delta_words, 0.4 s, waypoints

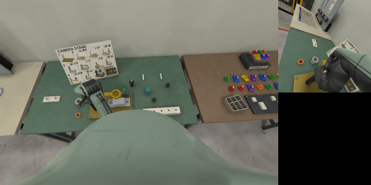R -335 741 369, 0 100 0, -80 0 60, 11, tips 22 34 129, 24 75 131, 8 52 81, -14 49 73. Base. Camera 942, 0 87 49, 100 0 0

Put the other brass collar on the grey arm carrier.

R down 5 tipaway 0 close 2t500501499i500497499m500500500r500500500 B500500500
